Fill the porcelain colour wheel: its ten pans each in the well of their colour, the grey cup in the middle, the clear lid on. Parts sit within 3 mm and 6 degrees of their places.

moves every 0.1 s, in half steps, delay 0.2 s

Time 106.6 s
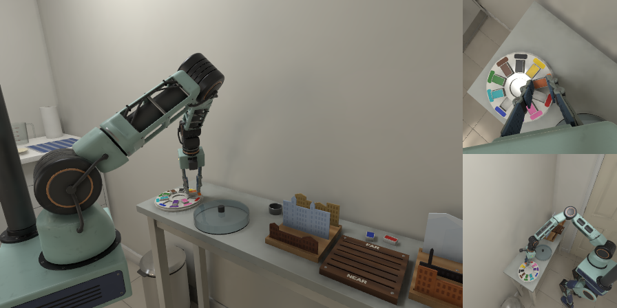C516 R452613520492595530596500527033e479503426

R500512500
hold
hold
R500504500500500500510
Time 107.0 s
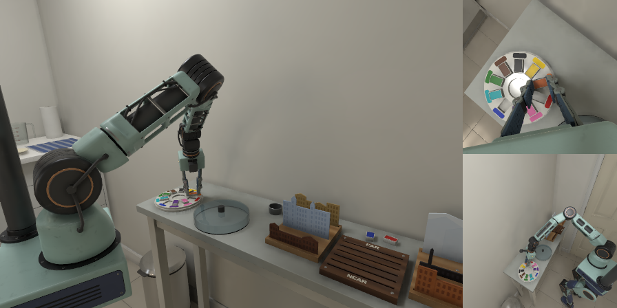C516 R452615521492595530596500527033e479503427

R500504500500500500507
R500502500
R500502500500500500497
R501498498
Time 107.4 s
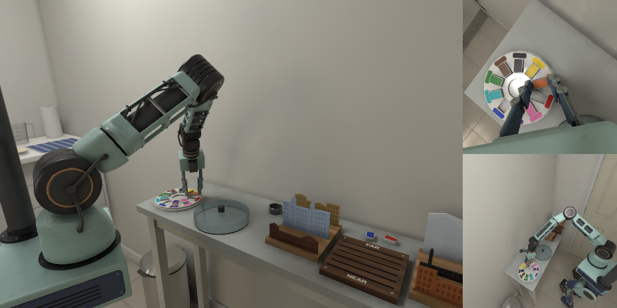C516 R452615520492595530596500527040e479503427

R504480498
R511458493500502500500
R536450478500506500500
R563454461502510501500
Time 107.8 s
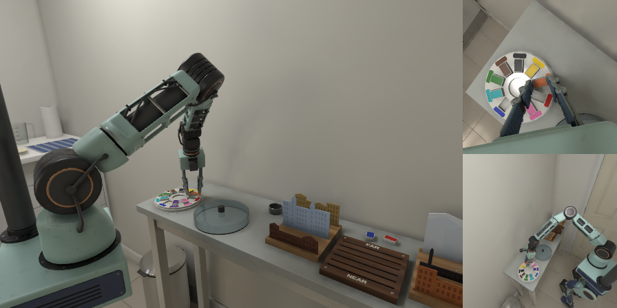C516 R453612520492595530596500527038e479502426

R579466451502512501500
R586476449502514501500
R587482448503514500500
R589482446503514500500
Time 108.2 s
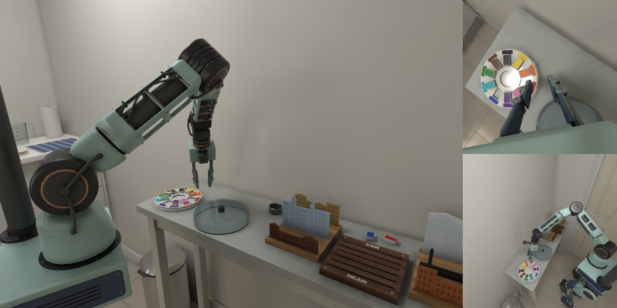C516 R467603512494595532598500519038e482496415

R586482446502514501500
R589482446502514501500
R587482448500512500500
R587482448501514498500
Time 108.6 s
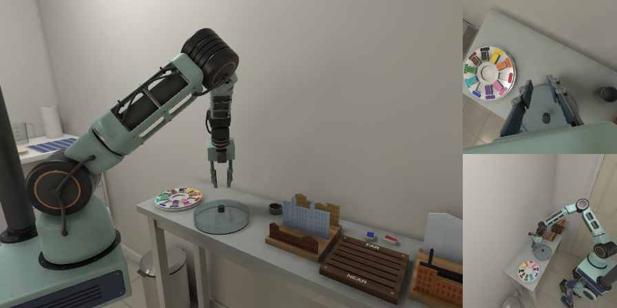C516 R487599500497594534600500508038e487493400

R586482449503514500500
R587482448503514500500
R589484446503514500500
R585482448501512498500
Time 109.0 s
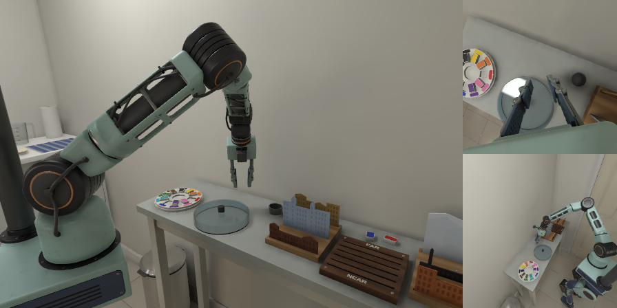C516 R506595489501593536600500498038e490493387

R587480448501512498500
R587482448502514501500
R587484448502514501500
R586482449501514498500
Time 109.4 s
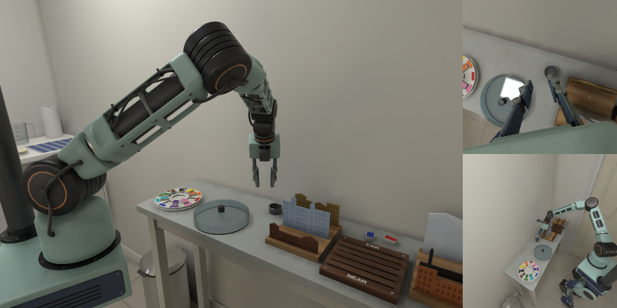C516 R525591477504593537599500488038e492494376

R587482448501514498500
R586482446501514498500
R589482446501514498500
R586482449503514500500
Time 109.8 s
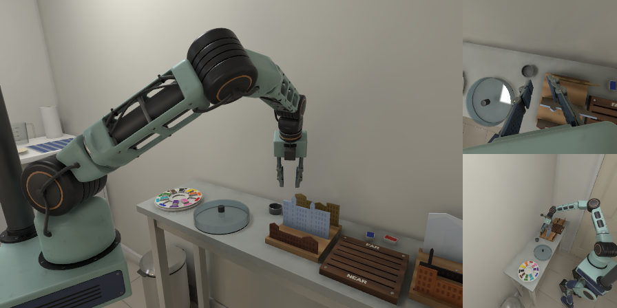C516 R545587466508592538597501478038e494498368

R587486448503514497500
R589490446503514497500
R589496446501514498500
R589504446501514498500
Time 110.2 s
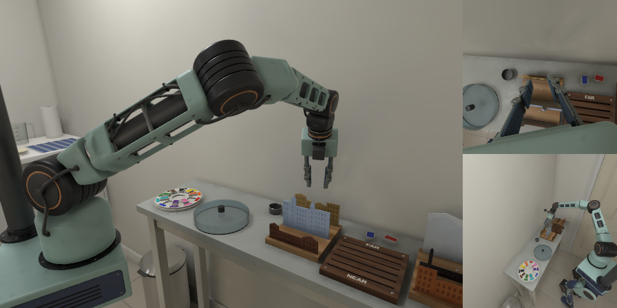C516 R564584454513591539595500468038e496503364

R587518448501514498500
R583534450503514497500
R571554458503512497500
R561568464501512498500
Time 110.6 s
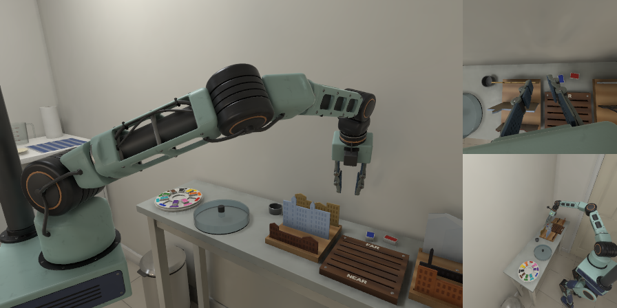C516 R584586443517591538591501458038e501511364

R543580476500510497500
R526582485500508497500
R513566490
R507546498e500516503
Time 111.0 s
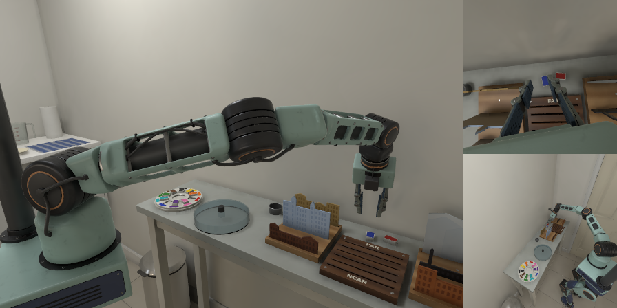C516 R595601436520590538587501451038e505524366

R502524501
hold
hold
hold
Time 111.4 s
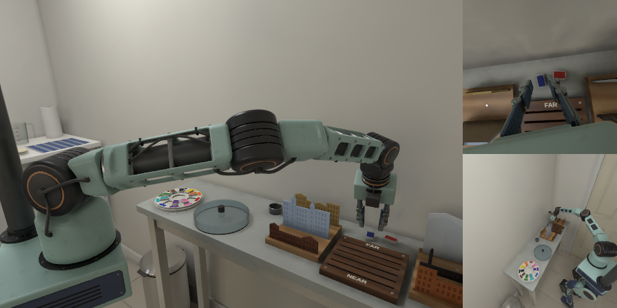C516 R597610435521590538587500450038e506529367

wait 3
R500512500500502500491
R500524497
R500530497
R501528498
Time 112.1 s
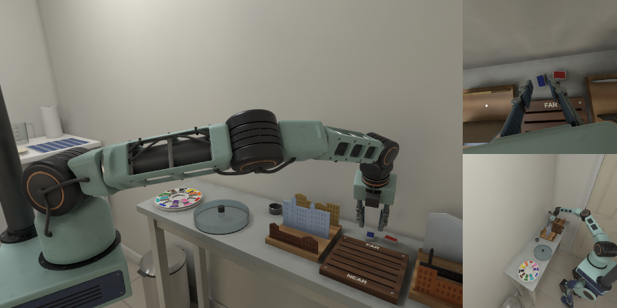C516 R597611435522590537586500450037e506529367

R500524500
R500518500
R500510500
hold
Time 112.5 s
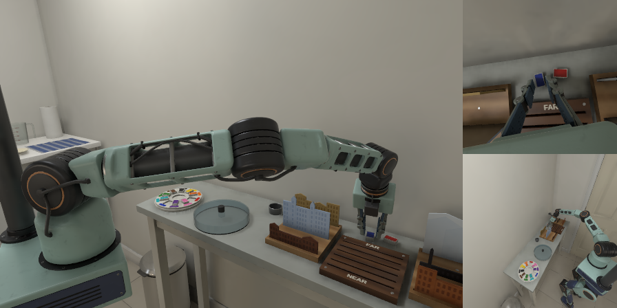C516 R597617435522590537586500449029e507532367

hold
hold
R500500500500500500487
hold
hold
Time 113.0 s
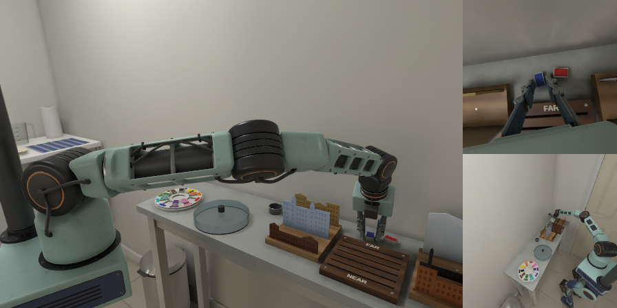C516 R596618435522590537586500449029e507533367

hold
hold
R500500500500500500493
R500486500500500500504
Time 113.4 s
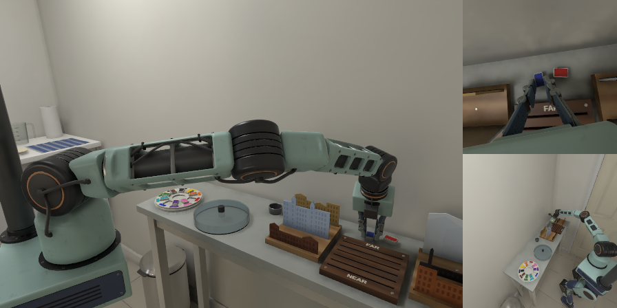C516 R596618435522590537586500449022e507533367

R500462500
R496436502
R488418505
R474410510
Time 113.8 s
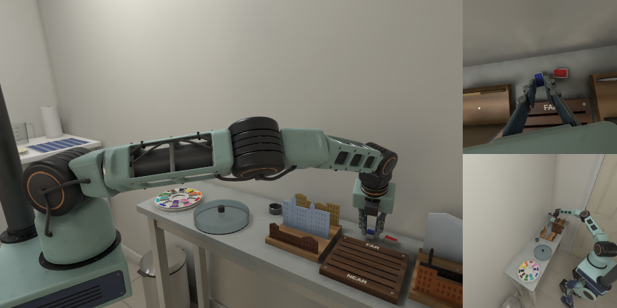C516 R597614435522590537586500449021e506531367

R460410514
R445418522500502500500
R432430529
R421444533502502501500
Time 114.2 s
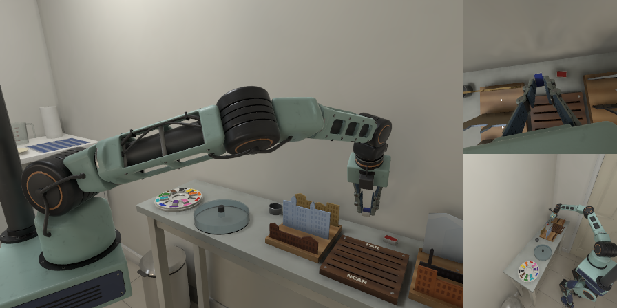C516 R591595437522590537586500449021e503518363

R414456535
R410470537500502503500
R407480540e458436507
R403488542
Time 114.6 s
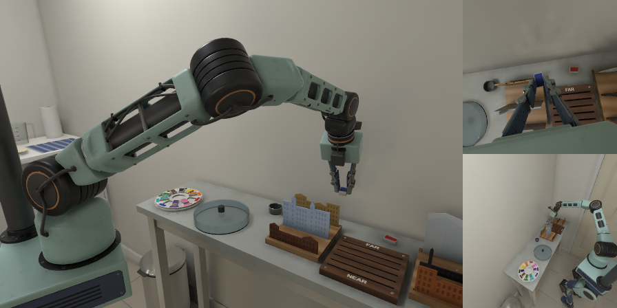C516 R574582444524590537585499447021e495501359

R404494540500502500500
R406500539
R406502539
R404504540500500503500
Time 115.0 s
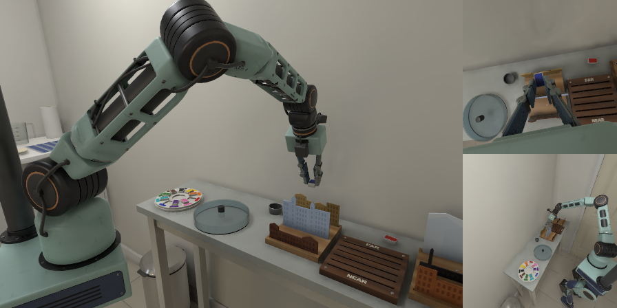C516 R553579452524590537584499446021e485487362

R404504540500502503500
R404506540
R406506539500502500500
R404506540
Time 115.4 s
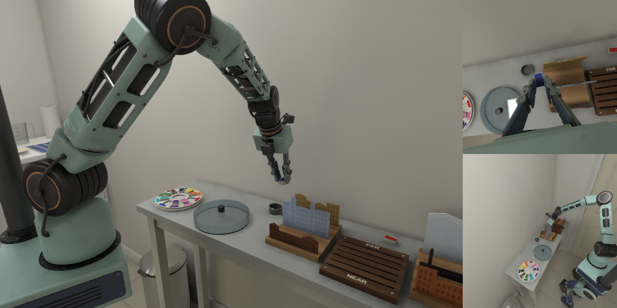C516 R532580461524590537583500445021e476477368

R403504542499502502500
R403506539499502502500
R404506540
R404504540500502500500
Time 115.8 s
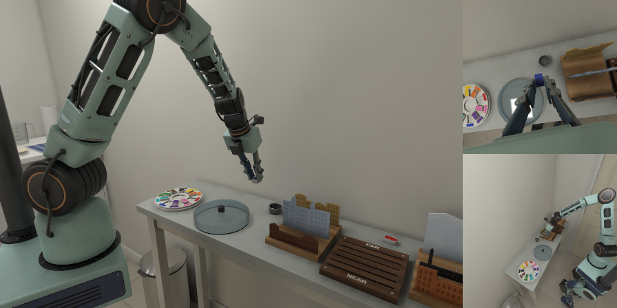C516 R511582469525590536583500443021e465469378

R404504540
R403506539500502500500
R406506539
R406506539502502501500
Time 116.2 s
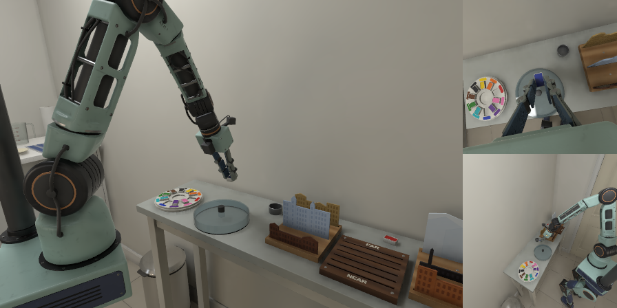C516 R489583478525590536582500442021e453464388

R403506542
R402506541499502502500
R406506539499502502500
R406510539
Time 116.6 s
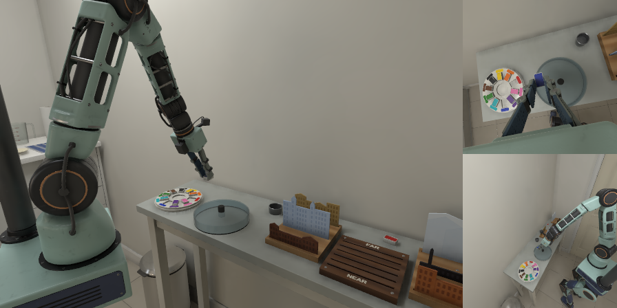C516 R468584486526590536581500441021e445462396

R407514540502502501500
R411524538
R413538537500502500500
R421554533
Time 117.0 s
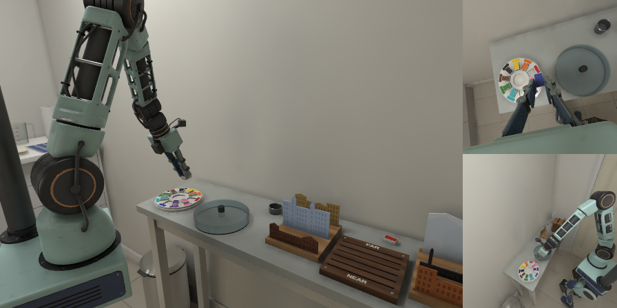C516 R447586495526590535580500440021e442464406

R436572527502502501500
R458576517
R478570508500500500500
R492554504
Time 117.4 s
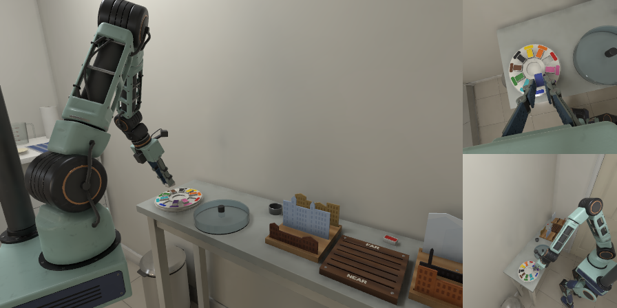C516 R430598502527590534579500438021e439472423

R497536500
R498520499502500501500
R501508498
hold
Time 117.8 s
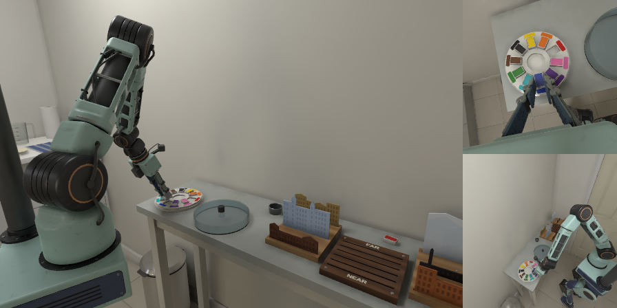C516 R427610503527590534579500438021e438479433

R500500500
hold
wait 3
R500504500
R498506499
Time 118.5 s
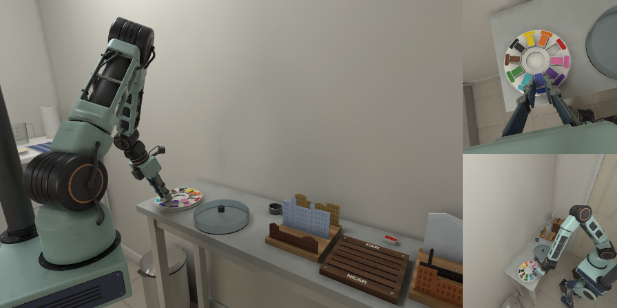C516 R427611503527590534579500438021e438479433

R498508499
R498510499
R500512500
R500510500
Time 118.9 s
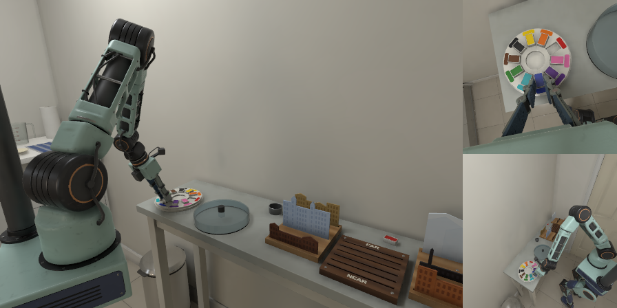C516 R426613502527590534579500438021e438480434

R500510500
R500510500
hold
hold
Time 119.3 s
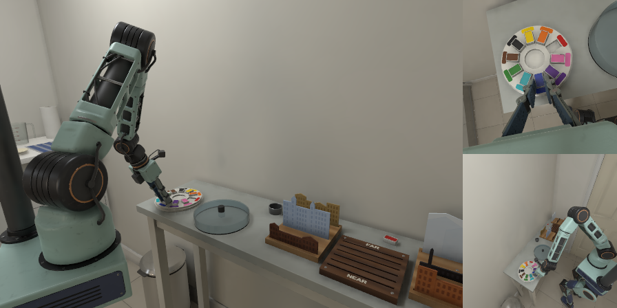C516 R426615502527590534579500438021e438481435

hold
hold
R500502500500500500510
R500502500500500500505
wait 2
R503488500
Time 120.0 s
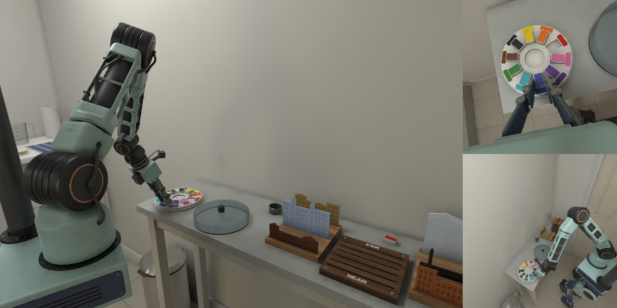C516 R426615502527590535579500438027e438482436

R503466500
R511438496
R523418491
R542414483500502500500
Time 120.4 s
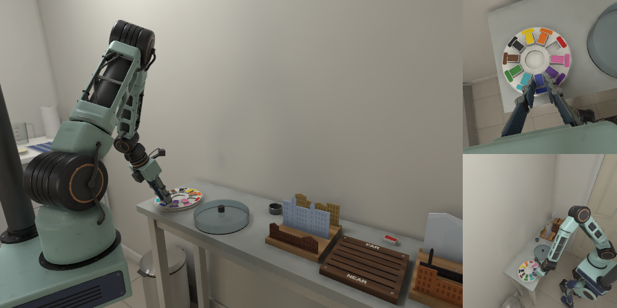C516 R427612502527590535579500438027e438480433

R560426474
R577442470501502498500
R589456465
R593470463498504499500
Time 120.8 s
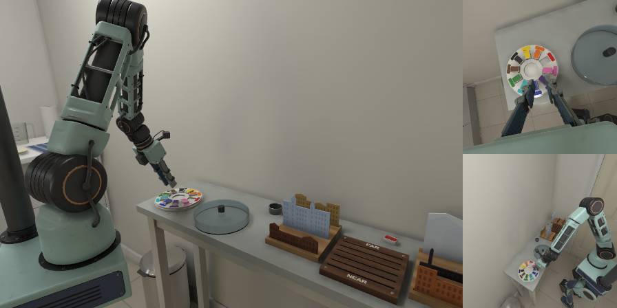C516 R435595499527590535578501438027e439469418

R597482461498504499500
R597488461501502498500
R598490459501502498500
R598492459501504498500
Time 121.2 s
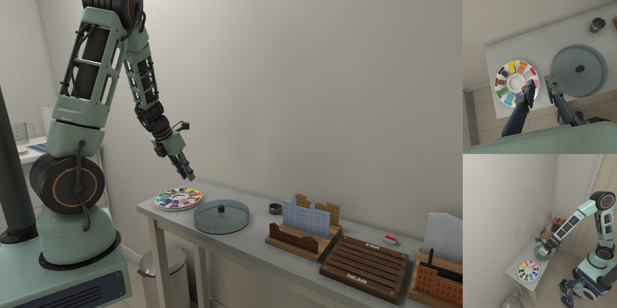C516 R455587491528590534577500436027e441463404

R600494461
R597494461
R597492461501502498500
R597492461500504497500
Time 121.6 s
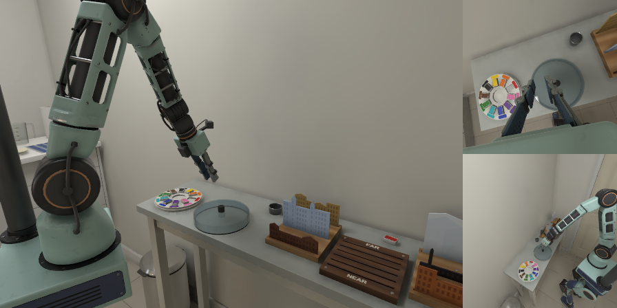C516 R477586483529589535576501435027e445462396

R597492461
R599494462501502498500
R600494461501504498500
R598492459
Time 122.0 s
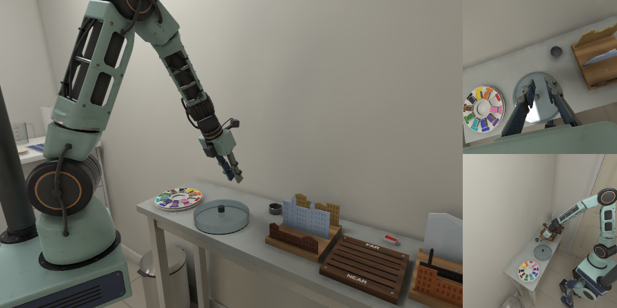C516 R499584474531589535575500434027e453464389

R594492461501502498500
R598494459
R600494461501502498500
R597492461501504498500
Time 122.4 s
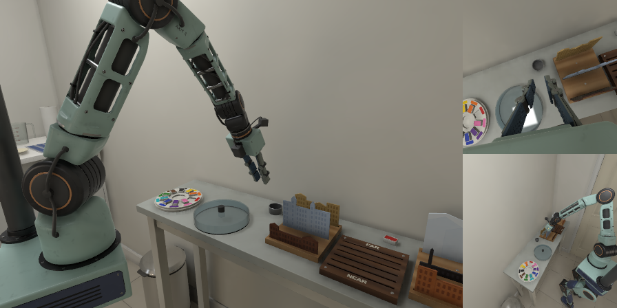C516 R521582466532588535573500432027e463468381

R597492461
R597492461501502498500
R598494459501502498500
R598494459
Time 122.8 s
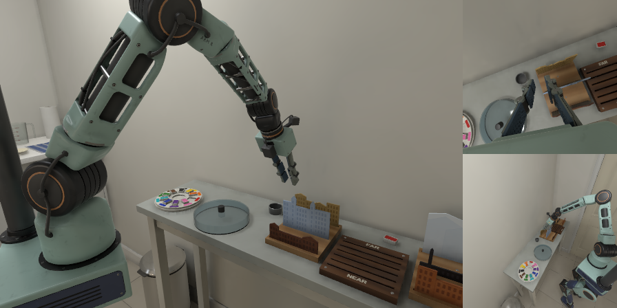C516 R542581458533588535572500431027e474475372

R597494461501504498500
R597496461503504497500
R597498461
R596506463500502497500
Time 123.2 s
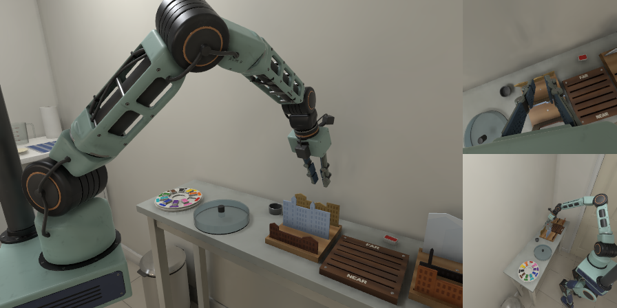C516 R564580449533588535571501430027e485486365

R599514462500504497500
R593524463
R590534463503504497500
R584552468
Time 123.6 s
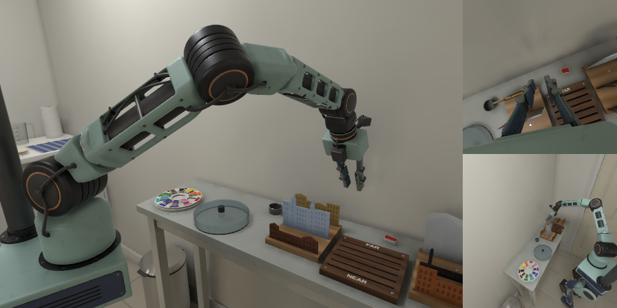C516 R586581441535587535570500428027e494499363

R571568473500502497500
R555580481500502497500
R537586487
R521576494500502497500
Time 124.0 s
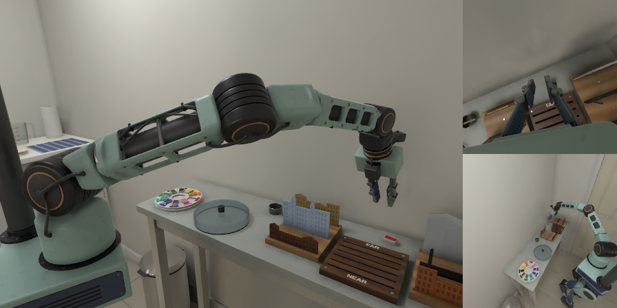C516 R604592433536587535569501427027e503517367

R510558498
R503534500
R499514502
hold
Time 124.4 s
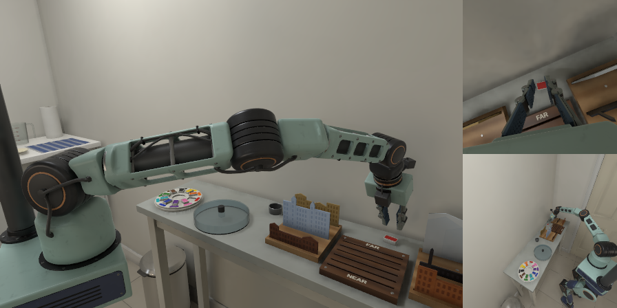C516 R610608431537586535568501427027e506530370

hold
hold
hold
hold
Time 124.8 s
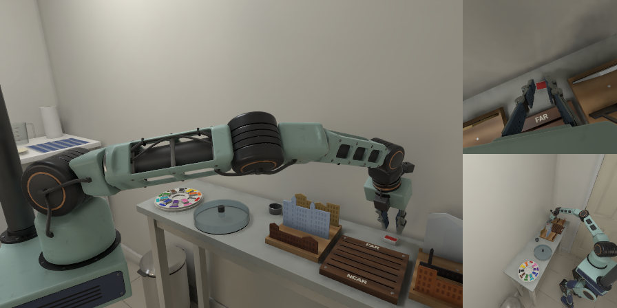C516 R610610431537586535568500427027e507530369

hold
R500512500500500500519
R500524500
R500532500
R500530500
R500526500
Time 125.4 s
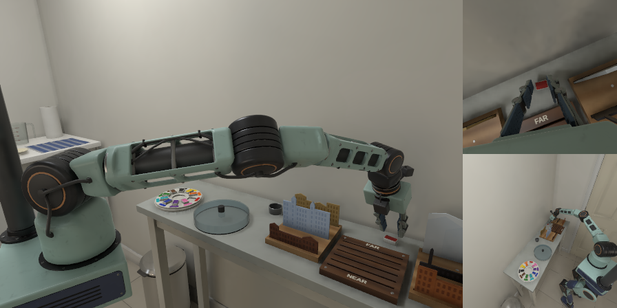C516 R610613431537586535568500427043e507532370

R502518501
R500508500
hold
hold
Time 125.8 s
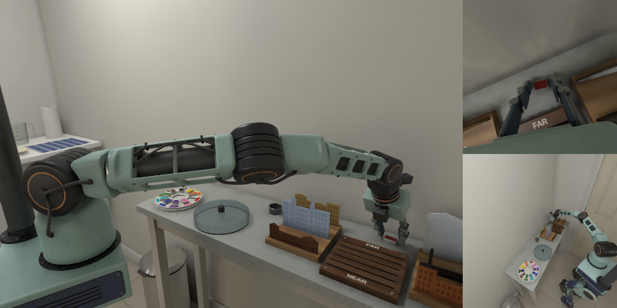C516 R610618432537586535568500427046e507535370

hold
R500502500500500500483
hold
hold
hold
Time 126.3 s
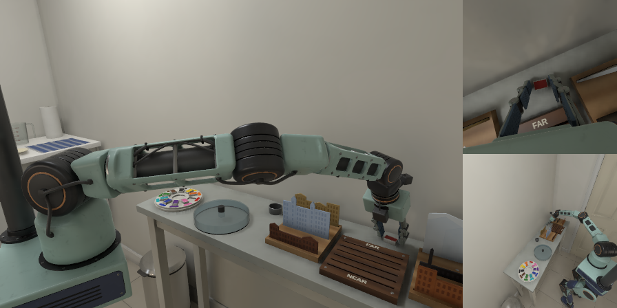C516 R610618431537586535568500427045e507535370

hold
hold
R500496500500500500493
R500474500500500500504
R496448502
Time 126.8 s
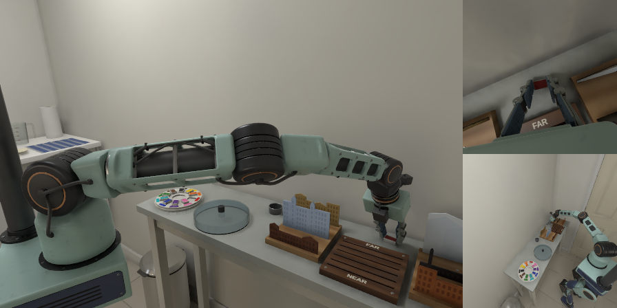C516 R610618431537586535568500427033e507535370

R486422507500498500500
R476408514500496500500
R459408521500494500500
R440418531500494500500e473416483
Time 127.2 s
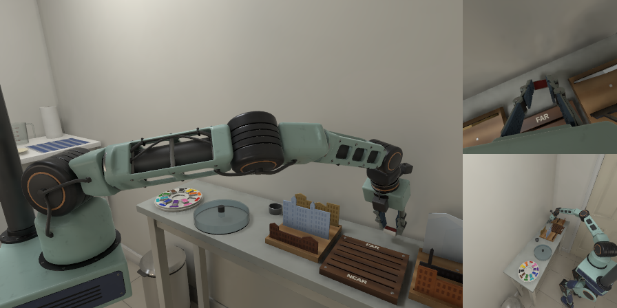C516 R609608432537586535568500427033e506528368

R424438538502492501500e469418484
R415454544500492503500
R409470547500492503500
R405480552499490502500
